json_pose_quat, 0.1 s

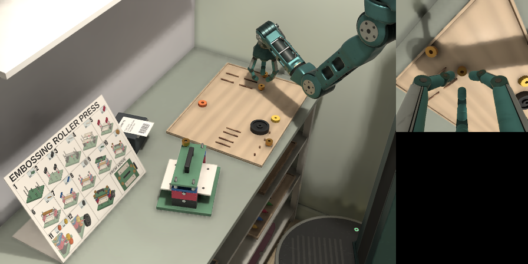R 375 -384 72, 0 0 -100, 3 100 0, 33, tips 0 -25 152, 21 12 152, -22 12 153. Base. Camera 451 1415 1303, 7 -76 -65, -99 -10 1
{"arm": {"position": [0.375, -0.384, 0.072], "rotation": [0.002, 0.017, 1.000, 0.001], "gripper": 0.033, "thumb": [0.000, -0.025, 0.152], "index": [0.021, 0.012, 0.152], "middle": [-0.022, 0.012, 0.153]}, "base": [0.000, 0.000, 0.000]}

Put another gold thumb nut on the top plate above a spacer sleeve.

{"arm": {"position": [0.375, -0.384, 0.041], "rotation": [0.001, 0.017, 1.000, 0.002], "thumb": [0.000, -0.025, 0.153], "index": [0.022, 0.012, 0.153], "middle": [-0.022, 0.013, 0.153]}}
